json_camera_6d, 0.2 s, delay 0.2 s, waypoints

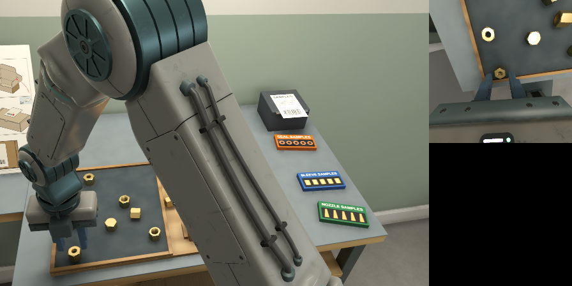R -273 192 742, -8 75 65, 98 -4 17, 31. Base. Camera 1509, 9 -76 -65
{"arm": {"position": [-0.273, 0.192, 0.742], "rotation": [-0.158, -0.655, 0.739, 0.984, -0.043, 0.172], "gripper": 0.031}, "base": [0.000, 0.000, 0.000]}

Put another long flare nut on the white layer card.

{"arm": {"position": [-0.275, 0.195, 0.744], "rotation": [-0.158, -0.657, 0.738, 0.984, -0.040, 0.175], "gripper": 0.031}, "base": [0.000, 0.000, 0.000]}
